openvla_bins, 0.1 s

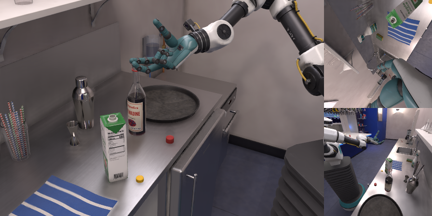R -41 -165 823, -72 -19 -67, -50 81 31, 96, tips 15 -12 123, 24 105 124, 6 106 125, -10 40 66, -21 39 60. Camera 746, 2 -87 -49

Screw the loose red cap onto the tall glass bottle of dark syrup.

123 128 141 99 142 127 255 128 128 128 128 128 128 128 128 128 128 128 128 128 128 128
